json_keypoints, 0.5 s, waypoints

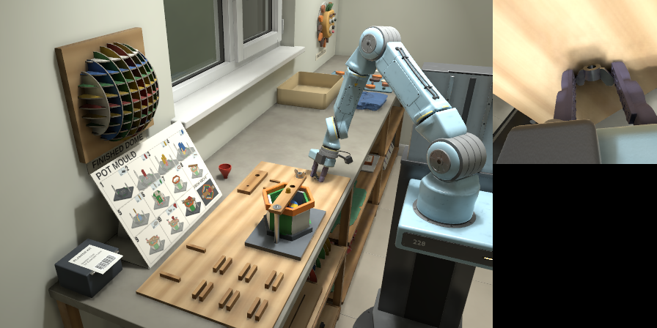R -116 -408 23, 25 -17 -95, -56 -83 0, 37. Base. Camera 1232 -65 784, -80 -38 -45, -42 91 -2
{"arm": {"points": [-146.8, -387.4, 137.4, -100.3, -384.5, 23.2, -132.1, -431.7, 23.2]}, "base": [0.0, 0.0, 0.000]}

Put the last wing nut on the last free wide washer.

{"arm": {"points": [-135.9, -391.7, 150.4, -98.4, -386.1, 33.7, -127.1, -428.6, 33.7]}, "base": [-0.1, 0.0, 0.000]}
